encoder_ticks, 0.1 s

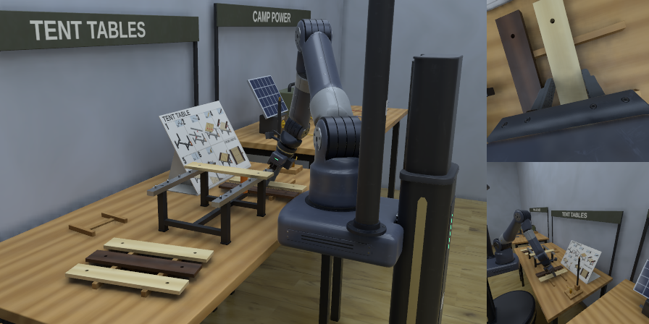R joints 54 51 96 53 27 -103, 406 -334 33, 44 3 -90, 4 -100 -1, 51. Torso joints 469. Base. Camera -316 1261 563, 44 -86 -26, -89 -46 0
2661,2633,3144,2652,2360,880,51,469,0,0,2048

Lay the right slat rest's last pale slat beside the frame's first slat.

2659,2620,3149,2640,2365,894,39,469,0,0,2048
